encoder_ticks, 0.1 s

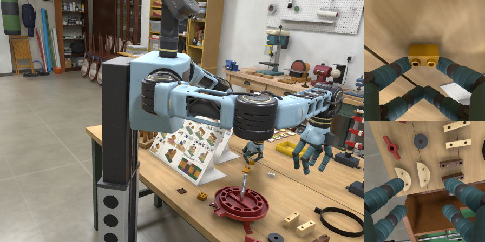R joints 91 34 -87 84 90 -94 17, 534 -153 1100, 0 0 -100, 84 54 0, 46, tips 19 -31 131, 19 31 132, -19 31 131, -19 -31 131. L joints 57 51 -94 62 61 -68 39, 457 493 809, -10 41 -91, -97 -24 0, 24, tips 19 20 130, 19 -21 131, -19 -6 125, -19 4 125. Torso joints 808. Base. Camera 218 -1022 1501, -9 94 -33, 99 12 7
3087,2437,1055,3002,3077,984,2238,46,19,-31,131,19,31,132,-19,31,131,-19,-31,131,2698,2630,978,2756,2739,1273,2496,24,19,20,130,19,-21,131,-19,-6,125,-19,4,125,808,0,0,2048

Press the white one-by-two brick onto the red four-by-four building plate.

3087,2437,1055,3002,3077,984,2239,45,19,-31,131,19,32,132,-19,31,131,-19,-30,131,2718,2663,983,2809,2737,1243,2503,10,19,-9,116,19,22,104,-19,18,109,-19,-19,109,808,0,0,2048
